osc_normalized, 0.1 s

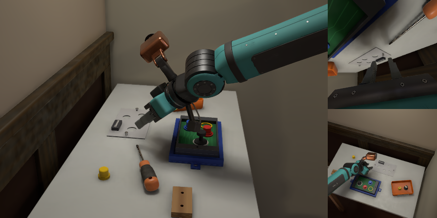R 845 15 65, 69 -13 -71, 18 98 0, 33. Camera 498 747 470, 34 -84 -42, -92 -39 3

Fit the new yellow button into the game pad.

[0.001, 0.136, -0.009, 0.002, -0.002, 0.084, 0.41]
